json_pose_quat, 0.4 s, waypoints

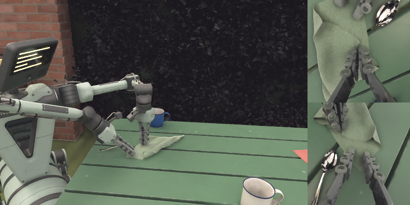R 425 329 23, 25 62 -74, 93 -38 0, 22. L 397 422 20, 0 0 -100, -92 -40 0, 2. Camera 1118 -103 553, -73 58 -36, 62 78 1
{"right": {"position": [0.425, 0.329, 0.023], "rotation": [0.200, -0.774, -0.521, -0.298], "gripper": 0.022}, "left": {"position": [0.397, 0.422, 0.020], "rotation": [0.002, -0.838, 0.546, 0.001], "gripper": 0.002}}

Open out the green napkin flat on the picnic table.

{"right": {"position": [0.424, 0.329, 0.020], "rotation": [0.199, -0.775, -0.522, -0.296]}, "left": {"position": [0.404, 0.422, 0.032], "rotation": [-0.002, -0.830, 0.557, 0.001], "gripper": 0.000}}
